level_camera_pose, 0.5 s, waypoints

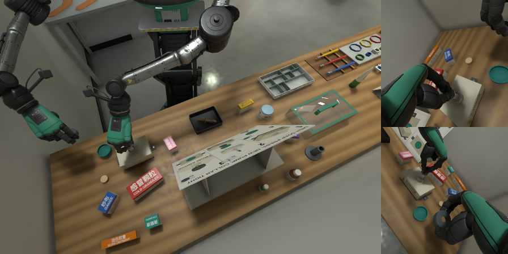R -454 544 264, -1 100 0, 72 1 -69, 34, tips 16 22 124, 23 71 125, 7 72 125, -10 43 56, -22 42 51. L -266 583 241, 0 100 0, 18 0 98, 0, tips 15 -40 124, 24 -51 125, 7 -59 125, -10 -43 56, -22 -42 51. Base. Camera 1517, -4 89 46, 100 4 0
R386636316499600500572501431034t500500500i500500500m500500500r500500500l500500500 L434646310500600500518500598000t500500500i500500500m500500500r500500500l500500500 B500500500

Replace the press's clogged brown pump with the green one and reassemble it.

R386636316499600500572501431020t502522494i498487497m500491497 L434649310t498489496i499502499m499511495l501500500
